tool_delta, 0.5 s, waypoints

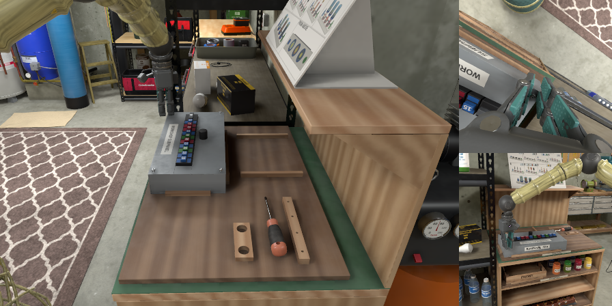R -219 461 1094, 0 100 0, -28 0 96, 16. Camera 558, 0 50 86, 100 -1 0

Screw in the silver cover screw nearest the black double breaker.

R490485500500500374500
